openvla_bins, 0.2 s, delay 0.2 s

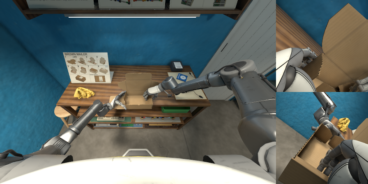R 102 61 806, -12 61 79, -99 -7 -9, 36, tips 15 26 133, 25 77 135, 6 78 135, -11 76 131. L -91 69 810, 100 5 6, -1 79 -62, 104, tips 6 33 119, 26 -133 120, 7 -132 123, -11 -132 120. Base. Head 0 52. Camera 1546, 0 -61 -79

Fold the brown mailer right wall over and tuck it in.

130 129 129 128 137 121 40 128 131 128 128 127 128 128 127 128 128 128 128 128 128 128 128 128 128 255 128 128 128 128 128 128 128 128 128 128 128 128 128 128 128 128 128
